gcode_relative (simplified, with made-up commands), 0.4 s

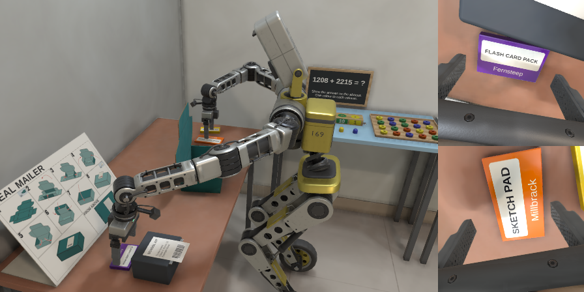R 437 -161 817, 1 2 -100, 6 -100 -2, 96. L 457 651 810, 14 1 -99, -11 99 0, 110. Base. Camera -21 1339 1565, 23 -85 -47, -96 -26 0

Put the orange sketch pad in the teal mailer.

T1 G91 G1 X3.0 Y-7.1 Z-6.1 A-0.5 B0.5 C-2.5 S96.4
